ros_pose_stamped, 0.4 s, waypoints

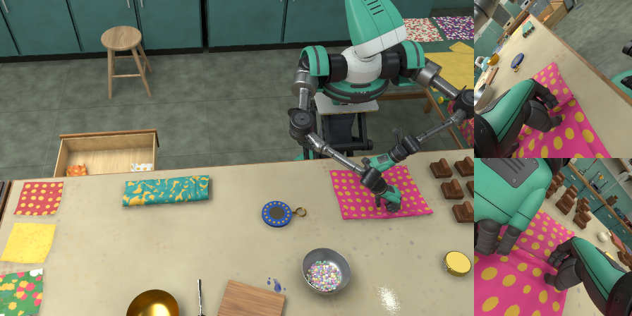R 577 -3 876, 0 2 -100, 1 100 2, 22, tips 15 25 125, 21 62 125, 4 61 125, -12 59 122, -28 65 109. L 433 -11 875, 0 0 -100, 2 100 0, 20, tips 15 -25 125, 21 -59 126, 4 -61 125, -12 -59 122, -28 -63 109. Base. Camera 1502 -713 2270, -66 9 -75, 12 99 1
right_pose: {position: {x: 0.5775, y: -0.0033, z: 0.8756}, orientation: {x: -0.007, y: -1.000, z: -0.011, w: 0.001}}
right_gripper: {position: 0.0217}
right_thumb: {thumb_x: 0.0146, thumb_y: 0.0248, thumb_z: 0.1246}
right_index: {index_x: 0.0211, index_y: 0.0619, index_z: 0.1255}
right_middle: {middle_x: 0.0040, middle_y: 0.0612, middle_z: 0.1252}
right_ring: {ring_x: -0.0121, ring_y: 0.0592, ring_z: 0.1221}
right_little: {little_x: -0.0279, little_y: 0.0646, little_z: 0.1094}
left_pose: {position: {x: 0.4332, y: -0.0108, z: 0.8754}, orientation: {x: 0.011, y: 1.000, z: -0.002, w: 0.002}}
left_gripper: {position: 0.0198}
left_thumb: {thumb_x: 0.0146, thumb_y: -0.0252, thumb_z: 0.1248}
left_index: {index_x: 0.0208, index_y: -0.0587, index_z: 0.1258}
left_middle: {middle_x: 0.0041, middle_y: -0.0614, middle_z: 0.1255}
left_ring: {ring_x: -0.0122, ring_y: -0.0585, ring_z: 0.1221}
left_little: {little_x: -0.0277, little_y: -0.0635, little_z: 0.1091}
base: {forward: 0.0000, left: 0.0000, turn_left: 0.000}

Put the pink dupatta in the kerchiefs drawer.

right_pose: {position: {x: 0.5779, y: -0.0033, z: 0.8714}, orientation: {x: -0.007, y: -1.000, z: -0.014, w: 0.003}}
right_gripper: {position: 0.0055}
right_thumb: {thumb_x: 0.0155, thumb_y: 0.0337, thumb_z: 0.1248}
right_index: {index_x: 0.0211, index_y: 0.0533, index_z: 0.1256}
right_middle: {middle_x: 0.0040, middle_y: 0.0530, middle_z: 0.1253}
right_ring: {ring_x: -0.0121, ring_y: 0.0499, ring_z: 0.1215}
right_little: {little_x: -0.0270, little_y: 0.0545, little_z: 0.1094}
left_pose: {position: {x: 0.4334, y: -0.0106, z: 0.8707}, orientation: {x: 0.012, y: 1.000, z: -0.003, w: 0.001}}
left_gripper: {position: 0.0020}
left_thumb: {thumb_x: 0.0154, thumb_y: -0.0355, thumb_z: 0.1249}
left_index: {index_x: 0.0208, index_y: -0.0490, index_z: 0.1253}
left_middle: {middle_x: 0.0041, middle_y: -0.0532, middle_z: 0.1255}
left_ring: {ring_x: -0.0122, ring_y: -0.0492, ring_z: 0.1215}
left_little: {little_x: -0.0278, little_y: -0.0552, little_z: 0.1092}
